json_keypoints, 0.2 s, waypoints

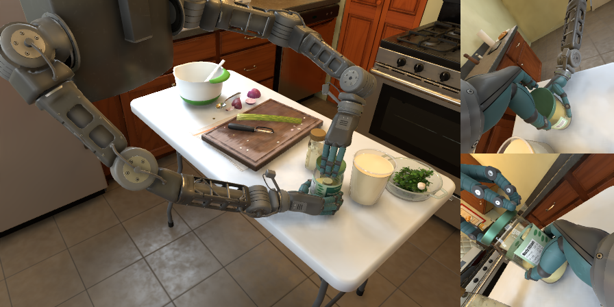R 570 231 831, 13 98 -13, 99 -13 -1, 72, tips 15 4 124, 21 90 125, 4 91 125, -13 93 121. L 565 223 939, 1 0 -100, -15 99 -1, 85, tips 15 3 125, 21 -95 127, 4 -99 125, -12 -100 122. Base. Camera 785 -535 1517, -48 64 -60, 80 60 0
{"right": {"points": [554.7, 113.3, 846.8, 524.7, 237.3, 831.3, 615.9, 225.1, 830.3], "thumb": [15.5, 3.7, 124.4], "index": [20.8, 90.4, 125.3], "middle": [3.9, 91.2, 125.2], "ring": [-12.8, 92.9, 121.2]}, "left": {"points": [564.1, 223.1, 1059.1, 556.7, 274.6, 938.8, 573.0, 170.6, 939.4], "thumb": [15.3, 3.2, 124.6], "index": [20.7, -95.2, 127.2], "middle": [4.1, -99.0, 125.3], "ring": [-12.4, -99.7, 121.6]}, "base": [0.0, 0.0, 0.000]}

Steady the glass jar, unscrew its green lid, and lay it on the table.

{"right": {"points": [554.8, 113.1, 846.7, 532.0, 236.1, 831.3, 608.8, 225.8, 830.2], "thumb": [19.2, 54.9, 112.2], "index": [20.7, 61.6, 122.4], "middle": [4.0, 75.4, 123.4], "ring": [-12.5, 84.4, 121.3]}, "left": {"points": [564.0, 223.1, 1053.1, 557.2, 271.7, 932.8, 572.5, 173.5, 933.4], "thumb": [15.3, -0.8, 124.6], "index": [21.0, -98.9, 125.2], "middle": [4.1, -94.0, 125.3], "ring": [-12.4, -94.7, 121.6]}, "base": [0.1, -0.1, 0.000]}
